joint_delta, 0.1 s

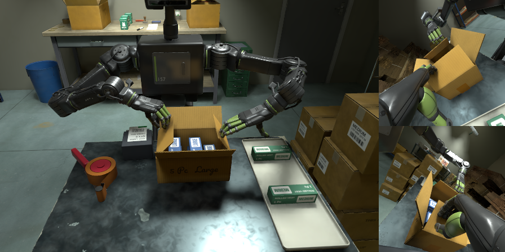R joints 49 49 -46 131 88 -59 -14, 342 -42 161, 6 32 -95, 14 94 33, 16, tips 15 29 125, 21 59 124, 4 63 125, -12 65 122, -27 67 109. L joints 80 66 -75 95 126 -75 -66, 439 255 156, 1 -13 -99, 0 99 -13, 96, tips 15 36 106, 21 -129 108, 4 -128 109, -12 -131 104, -31 -125 83. Torso joints 371. Base. Camera 1199 27 680, -85 4 -53, 5 100 0

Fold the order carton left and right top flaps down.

R563416435466452425542505t500500500i500505501m500504501l500500500 L535446492547432510615500t500500500i500498499m500497499r500500500l500500500 B500500500
